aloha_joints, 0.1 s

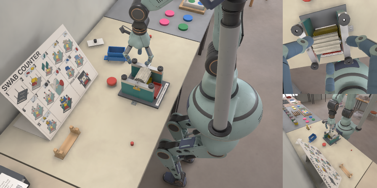R joints -8 -6 130 -2 45 142, 298 43 178, 1 0 -100, -68 -73 -1, 68, tips 0 -42 146, 37 21 146, -36 21 146. Torso joints 208. Base. Camera -44 876 1013, 23 -60 -77, -92 -39 2
[-0.141, -0.112, 2.276, -0.033, 0.793, 2.479, 0.48, 0.000, -0.042, 0.146, 0.037, 0.021, 0.146, -0.036, 0.021, 0.146, 0.208, 0.000, 0.000, 0.000]

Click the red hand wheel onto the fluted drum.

[-0.154, -0.009, 2.197, -0.035, 0.769, 2.240, 0.48, 0.000, -0.041, 0.146, 0.037, 0.021, 0.147, -0.035, 0.022, 0.146, 0.208, 0.000, 0.000, 0.000]
